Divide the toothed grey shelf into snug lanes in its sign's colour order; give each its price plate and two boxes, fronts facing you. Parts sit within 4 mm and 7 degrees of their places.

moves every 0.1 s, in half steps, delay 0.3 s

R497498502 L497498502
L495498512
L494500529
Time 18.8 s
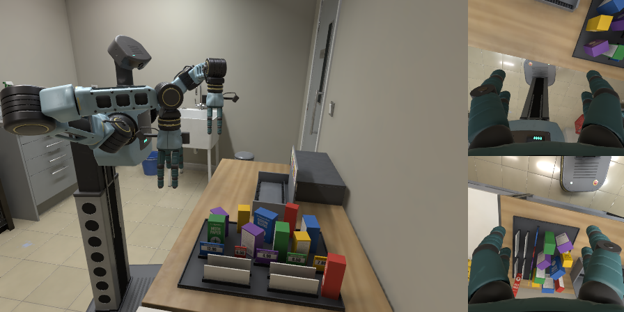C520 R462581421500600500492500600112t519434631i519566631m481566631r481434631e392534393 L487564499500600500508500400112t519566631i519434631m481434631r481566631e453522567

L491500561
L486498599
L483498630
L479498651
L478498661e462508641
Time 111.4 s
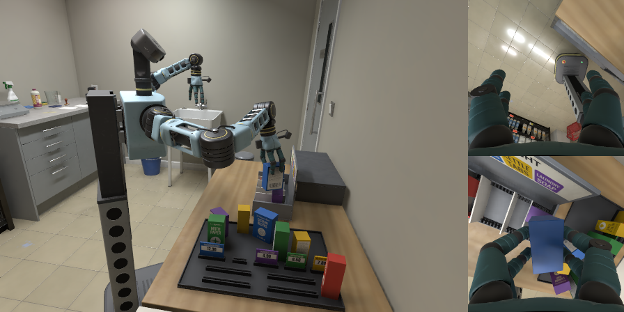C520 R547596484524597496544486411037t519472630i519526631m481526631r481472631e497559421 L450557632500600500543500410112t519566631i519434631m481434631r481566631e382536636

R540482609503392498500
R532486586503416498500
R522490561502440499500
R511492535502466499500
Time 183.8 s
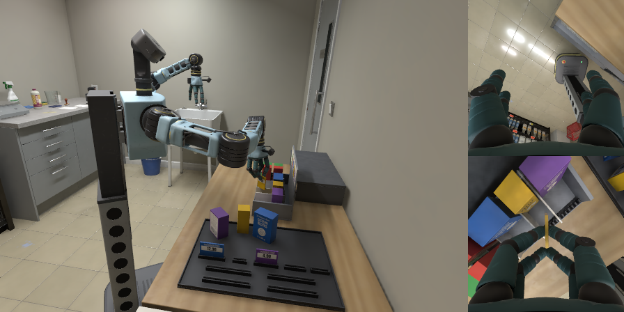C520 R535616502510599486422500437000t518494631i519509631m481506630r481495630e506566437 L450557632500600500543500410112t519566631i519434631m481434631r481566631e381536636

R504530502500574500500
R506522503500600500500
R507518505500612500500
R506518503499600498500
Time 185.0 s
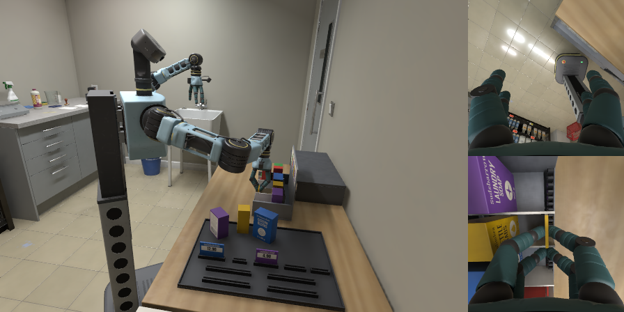C520 R537631503495598483402498517000t518494631i519509631m481506630r481495630e507573443 L450557632500600500543500410112t519566631i519434631m481434631r481566631e381536636

hold
hold
hold
Rt500506497i500488495m500492496r500508496
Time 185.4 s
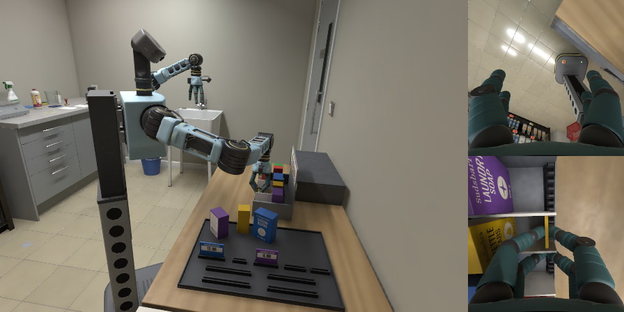C520 R537634503495598483402498517000t518494631i519509631m481506630r481495630e507574443 L450557632500600500543500410112t519566631i519434631m481434631r481566631e381536636

Rt500502499i500496498m500497499r500503499
Rt500499500i500501500m500501500r500499500
Rt500497500i500504500m500503500r500497500
Rt500495500i500505500m500505500r500495500
Rt500494499i500505499r500494500
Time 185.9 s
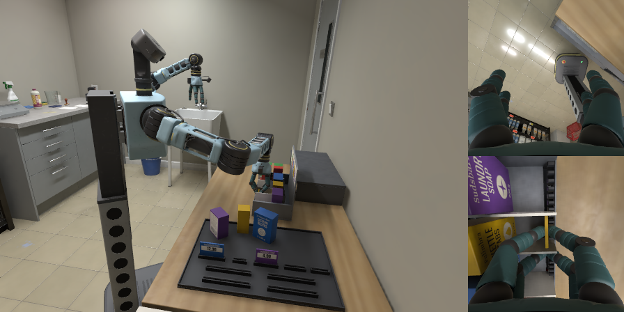C520 R537634503495598483402498517000t518493631i519509632m481507630r481494631e507574443 L450557632500600500543500410112t519566631i519434631m481434631r481566631e381536636

Rt500496500i500502500m500504501
hold
R497498499r500498500
R497484499
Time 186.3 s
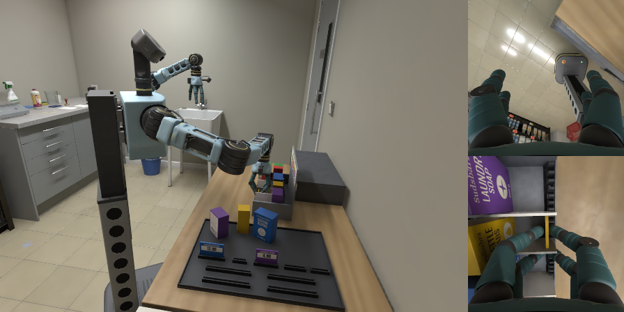C520 R537634503496598483402498517010t518487631i519514631m481511630r481489631e507574443 L450557632500600500543500410112t519566631i519434631m481434631r481566631e381536636

R499464498m500501500
R498432497
R494404490502496499500
R482396464504484500500
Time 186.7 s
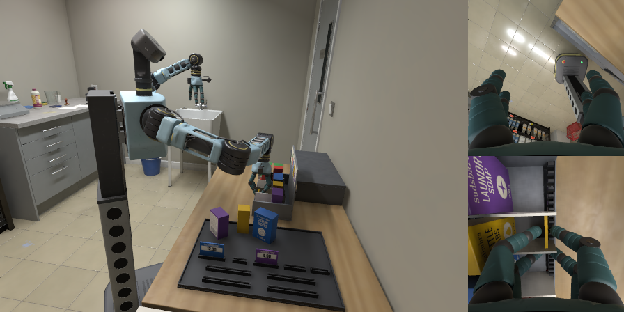C520 R537633503495598483402498517011t518486631i519514632m481513631r481487631e507574443 L450557632500600500543500410112t519566631i519434631m481434631r481566631e381536636

R466404434507468500500
R448438396510448501500
R434470367513434502500t500499500i500501499m500502500r500498500
R426494349515426503500
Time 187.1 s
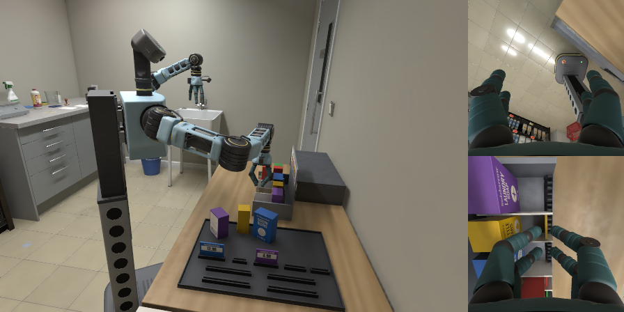C520 R536620501497599485401499513011t518486631i519514632m481514631r481487631e506568437 L450557632500600500543500410112t519566631i519434631m481434631r481566631e381536636

R422506342516422504500i500501500m500501500
R419510341515420505500i500501500
R420512343514420508500e326426393
R420512343512420509500e318430419
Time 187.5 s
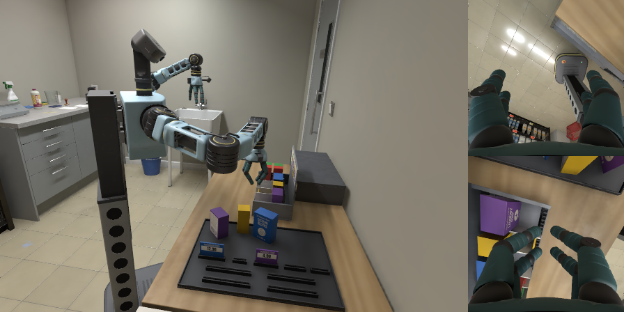C520 R527614481501600492402499479013t518485631i519514631m481515631r481485631e490562414 L450557632500600500543500410112t519566631i519434631m481434631r481566631e381536636

R423512344513420511500
R423512344514420513500
R423512344513420514500
R423512344511420515500
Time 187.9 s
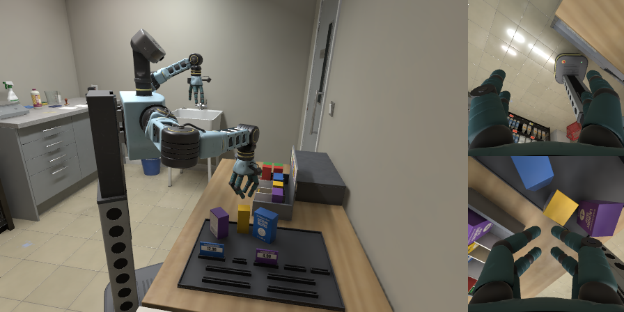C520 R515616456499600499420499439014t518485631i519515631m481515631r481485631e462550398 L450557632500600500543500410112t519566631i519434631m481434631r481566631e382536636

R422514346508422514500e389470509
R429524358505426513500e418480511
R437534377503436512500e445490509
R457544414502454511500e479498503
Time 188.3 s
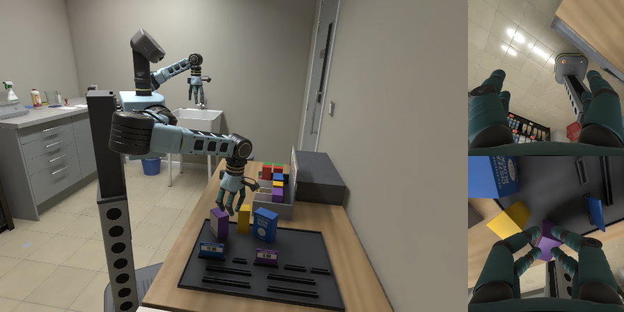C520 R503618432491599505453500412014t518485631i519515631m481515631r481485631e440543397 L450557632500600500543500410112t519566631i519434631m481434631r481566631e382536636

R474546448
R489534477
hold
R497506499498498501500
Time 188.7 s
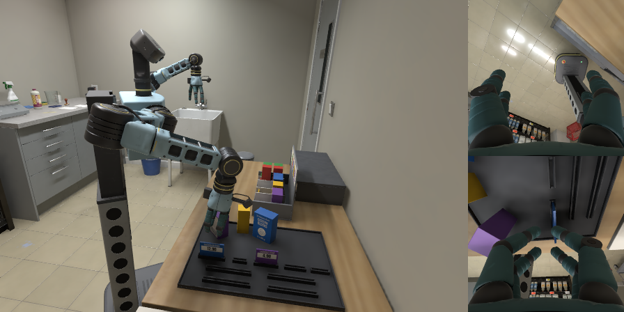C520 R494624414484599503484501401014t518485631i519515631m481515631r481485631e433542398 L450557632500600500543500410112t519566631i519434631m481434631r481566631e382536636

hold
hold
hold
hold
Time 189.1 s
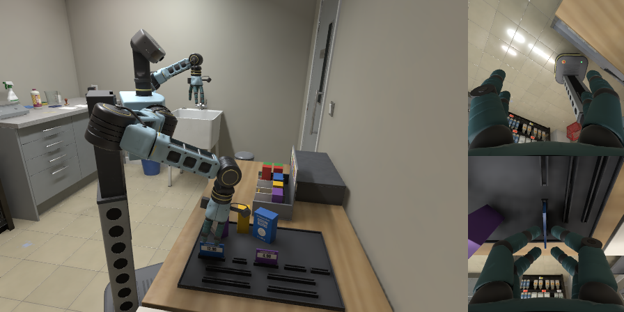C520 R493627412482598502487500401014t518485631i519515631m481515631r481485631e434542398 L450557632500600500543500410112t519566631i519434631m481434631r481566631e382536636

hold
hold
R498500501
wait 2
R501514502499500498500
R501530502
R501544502
R498546501t500505500i500495500m500495500r500504500
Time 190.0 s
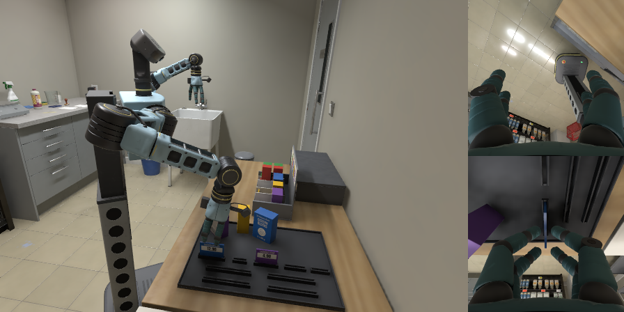C520 R493627412482598502487500401014t518485631i519515631m481515631r481485631e434542398 L450557632500600500543500410112t519566631i519434631m481434631r481566631e382536636

R498534501
R498520501t500505500i500495500m500495500r500504500
Rt500505500i500495500m500495500r500504500
R497502499t500505500i500495500m500495500r500504500
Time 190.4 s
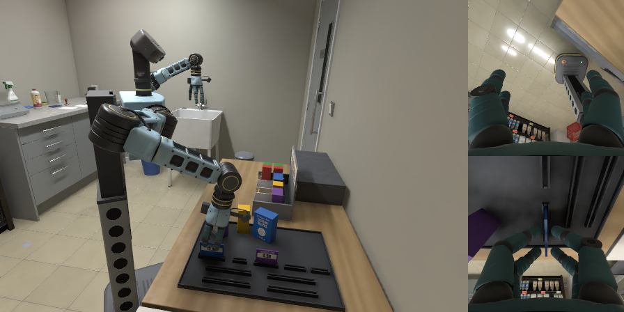C520 R493634412483598502487500401010t518487631i519513631m481513631r481486631e437543397 L450557632500600500543500410112t519566631i519434631m481434631r481566631e382536636

Rt500503500i500495500m500495500r500504500
Rt500500499i500500499m500500499r500504501
Rt500504498i500496498m500496498r500502499
Rt500508497i500491496m500491496r500507497
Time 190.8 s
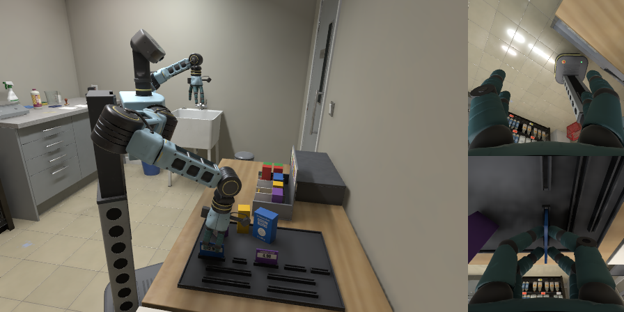C520 R494635413483599502487500401001t518492632i519509632m481509632r481490631e438543397 L450557632500600500543500410112t519566631i519434631m481434631r481566631e382536636

Rt500510496i500486494m500486494r500511494
R497496499t500510496i500485494m500486494r500512494
R500482500i500486494
R500460500e480500502
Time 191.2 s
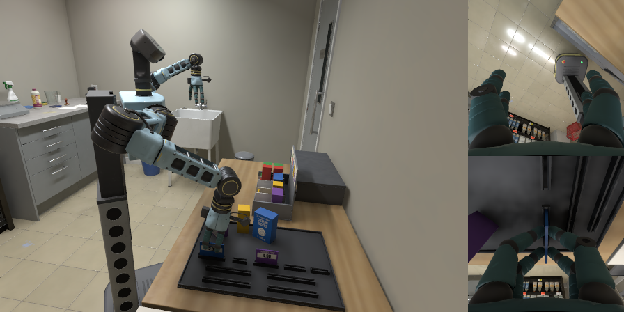C520 R493635412483599502487500401000t518493631i519508631m481508631r481492631e438543397 L450557632500600500543500410112t519566631i519434631m481434631r481566631e382536636

R498426501
R499396503502502499500
R503374512502508499500
R511370526500518500500
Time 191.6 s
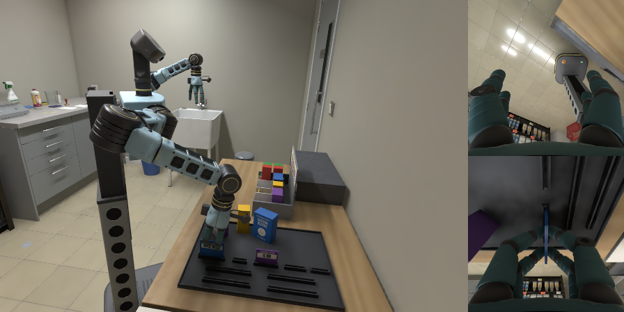C520 R494630412483599502487499401000t518493631i519508631m481507631r481492631e435543397 L450557632500600500543500410112t519566631i519434631m481434631r481566631e382536636

R529390562500538500500e513496499
R548418597501562502500e548506491
R562454630501582502500e582514487
R571480649501594502500e604518488
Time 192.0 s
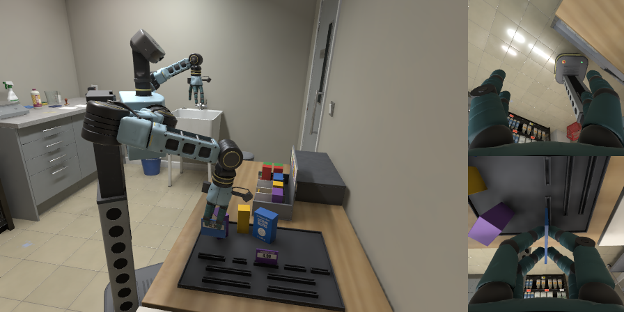C520 R495611416484599503479500402000t518493631i519508631m481507631r481492631e431540399 L449557632500600500543500410112t519566631i519434631m481434631r481566631e382536636

R574498658501602502500
R577504664503604501500
R576506666502606499500
R576506666503606498500
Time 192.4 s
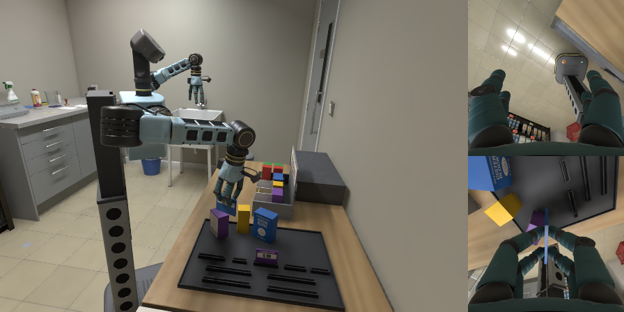C520 R506605437487599509437499422000t518493631i519508631m481507631r481492631e446542397 L450557632500600500543500410112t519566631i519434631m481434631r481566631e382536636

R574506667503606498500
R574506667503606498500
R574506667503604498500
R575506669503606498500
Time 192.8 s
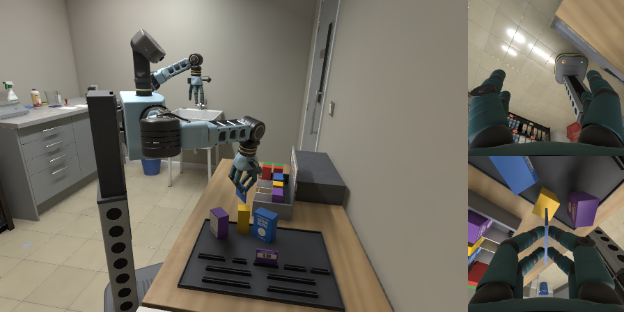C520 R518607463494599515405499468000t518493631i519508631m481507631r481492631e468550400 L450557632500600500543500410112t519566631i519434631m481434631r481566631e382536636

R577506668503606498500e634576623
R574508667502604496500e622560637
R567518655501596497500
R559528637501584497500
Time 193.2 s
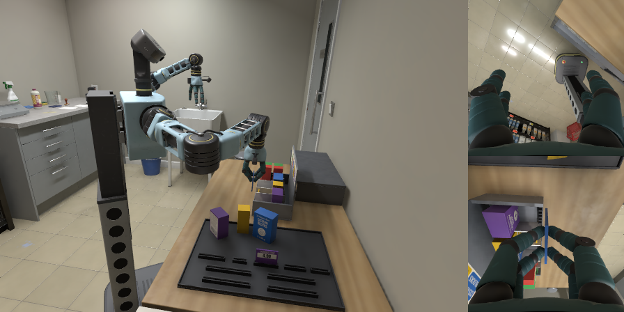C520 R531608489503599516403499524000t518493631i519508631m481507631r481492631e491563414 L450557632500600500543500410112t519566631i519434631m481434631r481566631e382536636

R540540597501560497500
R524544558502538496500
R510534524
hold
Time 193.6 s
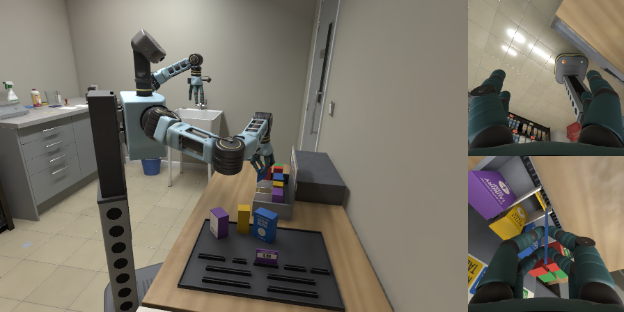C520 R541612511510599512424500565000t518493631i519508631m481507631r481492631e504570435 L450557632500600500543500410112t519566631i519434631m481434631r481566631e382536636

hold
hold
hold
R497510499498496501500
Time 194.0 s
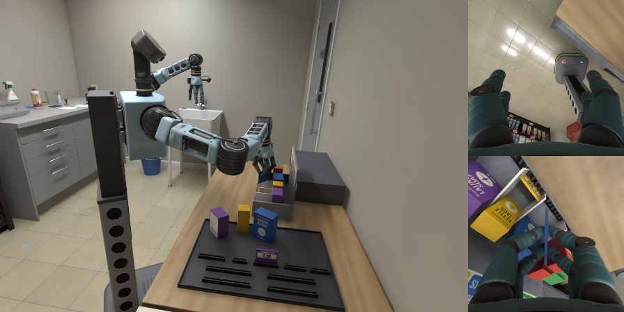C520 R542616514512598512430500571000t518493631i519508631m481507631r481492631e505572438 L450557632500600500543500410112t519566631i519434631m481434631r481566631e381536636

R496520498497494502500
R496534498497492502500
R496544498498488501500
R492542498500466500500
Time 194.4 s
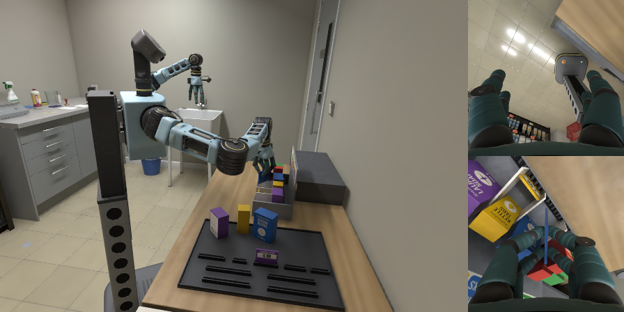C520 R542617514512599512429500570000t518493631i519508631m481507631r481492631e505572438 L450557632500600500543500410112t519566631i519434631m481434631r481566631e382536636

R488534500502442499500
R484524500502418499500
R482522501500408500500
R484520500500422500500t500509496i500486493m500488494r500512493
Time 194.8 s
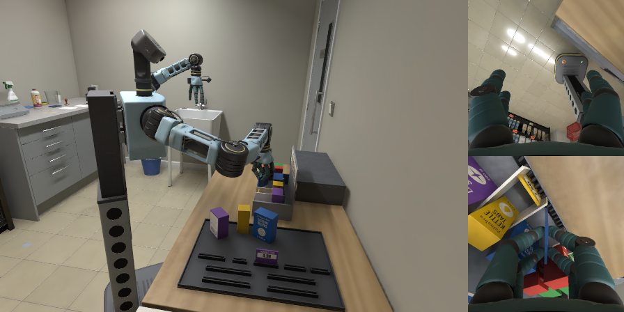C520 R541624514509599513419500559000t518493631i519508631m481507631r481492631e505574438 L450557632500600500543500410112t519566631i519434631m481434631r481566631e382536636

R488524500500446500500
R491526501500470500500
R493528500
R495528499
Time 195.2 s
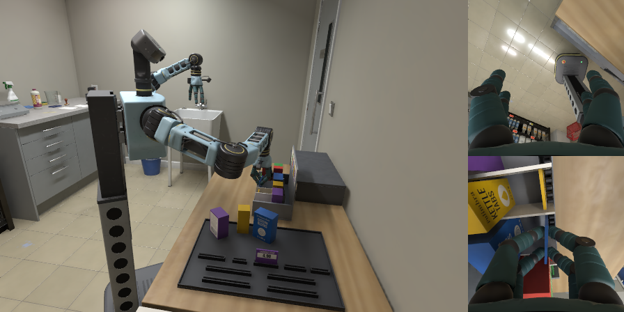C520 R539627515503599515402500519000t518493631i519508631m481507631r481492630e504575437 L450557632500600500543500410112t519566631i519434631m481434631r481566631e382536636

R496526498
R499524498
R499520498
R497514499
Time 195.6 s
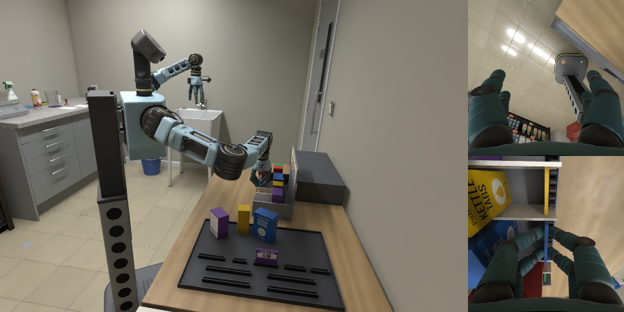C520 R538632515502599515401500513000t518493631i519508631m481507631r481492630e504576437 L450557632500600500543500410112t519566631i519434631m481434631r481566631e382536636

hold
hold
hold
hold
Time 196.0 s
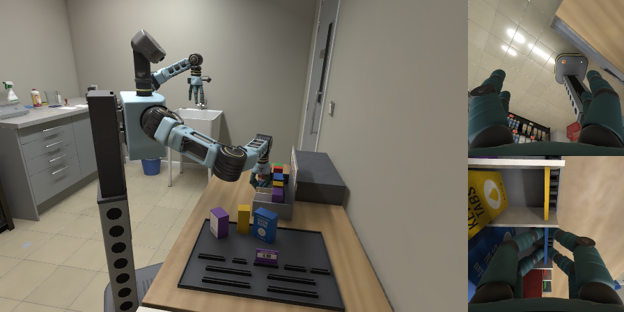C520 R538635515502599515401500513000t518493631i519508631m481507631r481492630e503577437 L450557632500600500543500410112t519566631i519434631m481434631r481566631e382536636

Rt500504498i500493497m500494498r500506498
Rt500501500i500501500m500499500r500500501
Rt500498500i500502500m500502500r500498500
Rt500496500i500504500m500504500r500496500
Rt500495499i500504499m500505499r500496499
Ri500503500
Rt500497500m500503500r500499500
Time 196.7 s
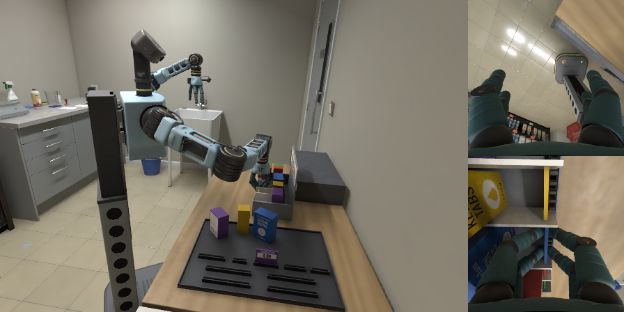C520 R538635515502599515401500513003t518491631i519510631m481509631r481489631e503577437 L450557632500600500543500410112t519566631i519434631m481434631r481566631e382536636

R499498498
R499490498r500500501
R499476498
R499450498
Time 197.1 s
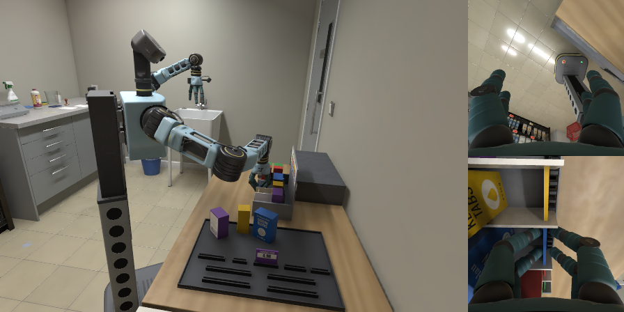C520 R538635515502599515401500513010t518487631i519513631m481513631r481487630e503577437 L450557632500600500543500410112t519566631i519434631m481434631r481566631e382536636

R498418497
R500398479500492500500
R497396451498478501500
R495416412497462499500
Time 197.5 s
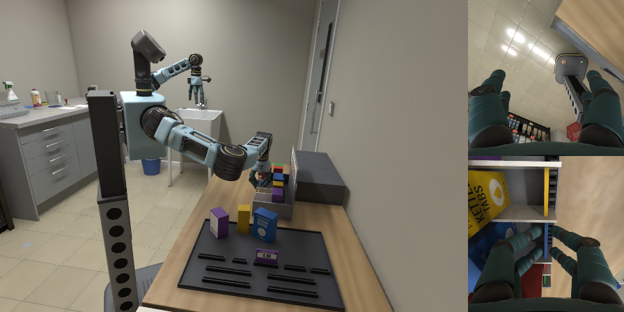C520 R538629515502599515401500513011t518486631i519513631m481513631r481487631e504575437 L450557632500600500543500410112t519566631i519434631m481434631r481566631e382536636

R494446374496448500500
R494474346493436500500t500499500i500502500m500502500r500498500
R493492333493430500500
R493500328493428500500t500499500
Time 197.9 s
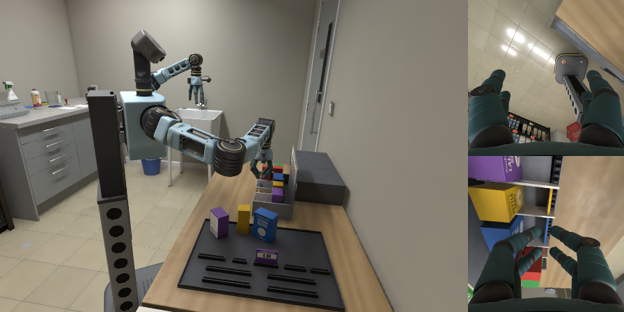C520 R538615504501599515400501498011t518486631i519513631m481513631r481487631e501569429 L450557632500600500543500410112t519566631i519434631m481434631r481566631e382536636

R490504328493428500500
R490504328492428498500
R490504328491428496500
R491502329493426495500
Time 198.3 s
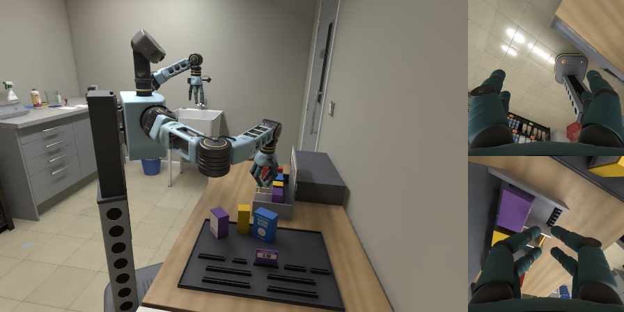C520 R537614478496599511408501461013t518485631i519515631m481515631r481485631e490563414 L450557632500600500543500410112t519566631i519434631m481434631r481566631e382536636

R491504329493426495500
R491504329493426495500
R491502329494428494500e427460471
R489504330494428494500e433470477
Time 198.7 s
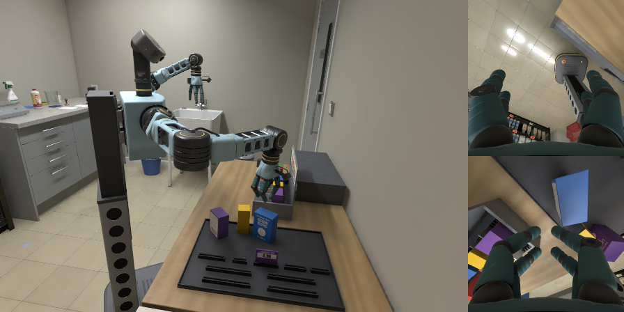C520 R536615451496600505431501428014t518485631i519515631m481515631r481485631e476555404 L450557632500600500543500410112t519566631i519434631m481434631r481566631e382536636

R488508333496428493500
R489526351496436493500
R492550380497448495500
R494566418498464497500
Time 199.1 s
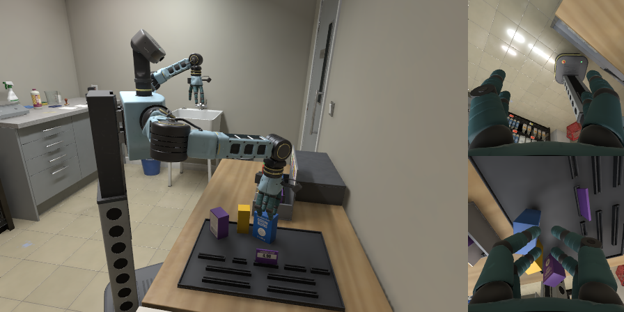C520 R535616424497600502463501407014t518485631i519515631m481515631r481485631e465549399 L450557632500600500543500410112t519566631i519434631m481434631r481566631e382536636

R496566454
R498550480
R497528495
hold
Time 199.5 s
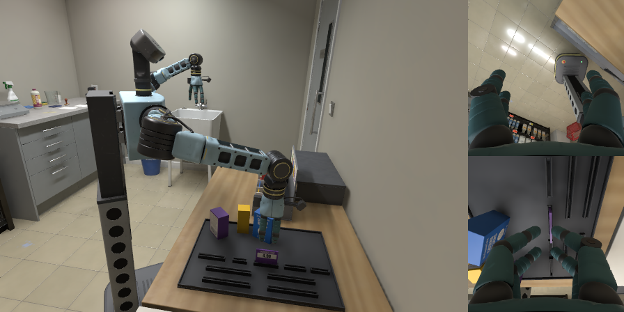C520 R535624408499600501486501401014t518485631i519515631m481515631r481485631e462548399 L450557632500600500543500410112t519566631i519434631m481434631r481566631e382536636

R497502502499500498500
hold
hold
R498510501
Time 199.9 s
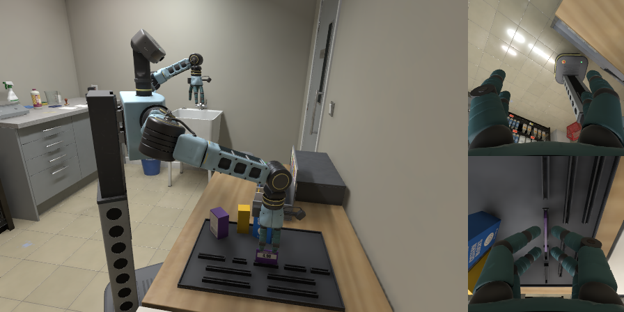C520 R535628407499600500487500401014t518485631i519515631m481515631r481485631e463548399 L450557632500600500543500410112t519566631i519434631m481434631r481566631e382536636

R498520501499500498500
R497532499
R497534499t500505500i500494500m500495500r500505500
R497526499
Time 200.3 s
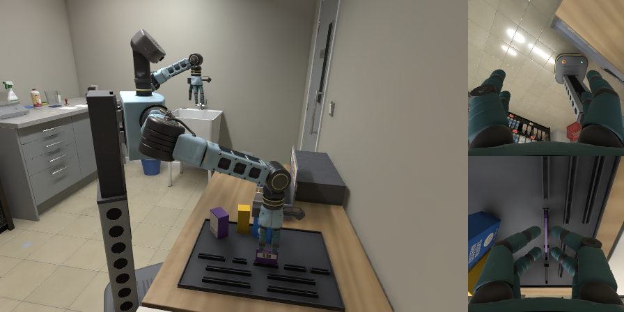C520 R535629407500600500487500401014t518485631i519515631m481515631r481485631e463548399 L450557632500600500543500410112t519566631i519434631m481434631r481566631e382536636

R498514501t500505500r500505500
Rt500505500i500494500m500495500r500505500
Rt500505500i500494500m500495500r500505500
Rt500501500i500499500r500505500
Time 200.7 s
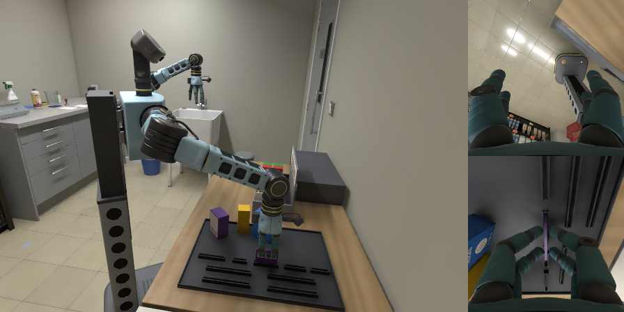C520 R535634407500600500487500401004t518490631i519510631m481511631r481489631e464549399 L450557632500600500543500410112t519566631i519434631m481434631r481566631e382536636

Rt500503499i500496498m500498499r500503499
Rt500506497i500491495m500493496r500507496
Rt500509496i500486493m500488494r500512494
Rt500509496i500485493m500487494r500513494
R497496499r500512494
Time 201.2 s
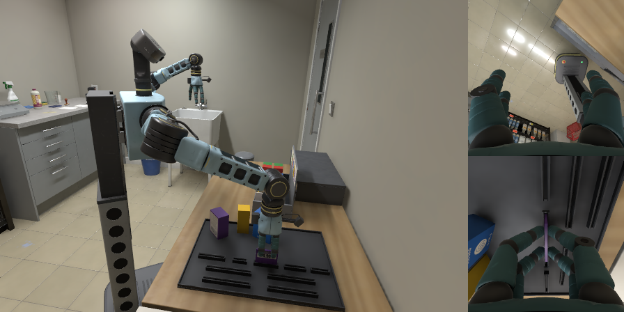C520 R535634407500600500487500401001t518492632i519509632m481509631r481492632e464549399 L450557632500600500543500410112t519566631i519434631m481434631r481566631e382536636

R498482501t500509496
R498462501i500486494
R498428501
R499398503
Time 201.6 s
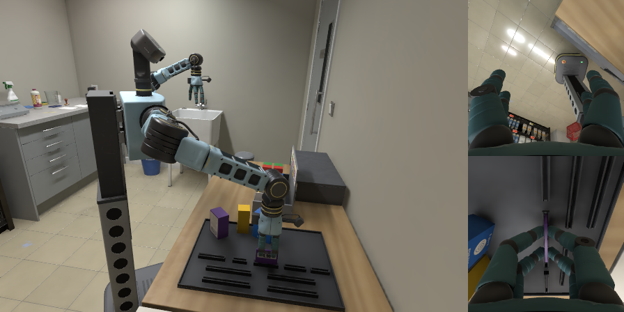C520 R535634407500600500487500401000t518492631i519508631m481508631r481493631e464549399 L450557632500600500543500410112t519566631i519434631m481434631r481566631e382536636

R497378511500504500500e474490495
R498372529500510500500
R500386563500522500500
R501408601501536502500
